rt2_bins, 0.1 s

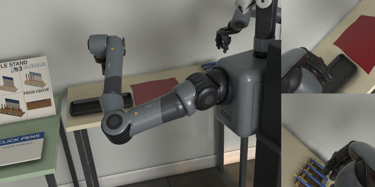R 553 -190 986, 14 -2 -99, 99 -10 14, 27, tips 17 24 124, 25 67 125, 6 68 125, -13 40 67. L 501 397 1002, -4 3 -100, -91 40 5, 31, tips 17 -22 123, 26 -69 124, 6 -71 124, -13 -40 66. Base. Camera -762 717 1622, 83 -29 -48, -38 -92 -11

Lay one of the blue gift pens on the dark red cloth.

0 129 122 121 127 124 127 198 128 124 130 129 132 130 128 131 130 128 128 129 133 128 122 129 128 119 193 128 123 127 128 132 127 128 131 127 128 128 128 128 128 128
